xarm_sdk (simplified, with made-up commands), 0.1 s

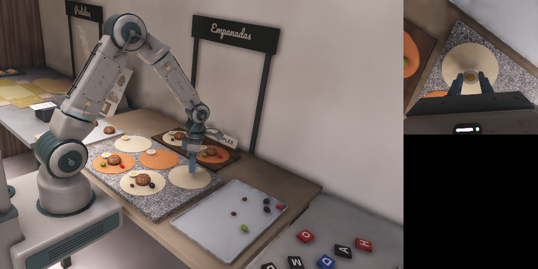R 484 -120 887, 0 0 -100, -78 -63 1, 37. Base. Camera -276 -778 1489, 70 58 -42, 67 -74 9
arm.set_servo_cartesian([484.4, -120.1, 886.7, 179.7, 0.0, -51.2])
arm.set_gripper_position(285)
base.move(0.0, 0.0, 0.0)

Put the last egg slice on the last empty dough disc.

arm.set_servo_cartesian([482.7, -76.5, 878.6, 179.8, 0.2, -51.2])
arm.set_gripper_position(270)
base.move(-0.1, 0.0, 0.0)
